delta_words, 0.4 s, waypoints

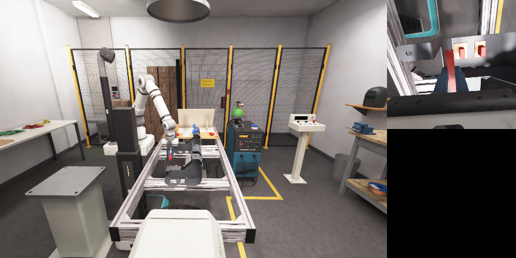R -160 514 1032, 1 100 0, 100 -1 -2, 13. Base. Camera 638, 0 30 96, 100 0 0

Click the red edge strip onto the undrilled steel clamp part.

R left 18 down 21 near 5 tipaway 0 close 12 B500500500
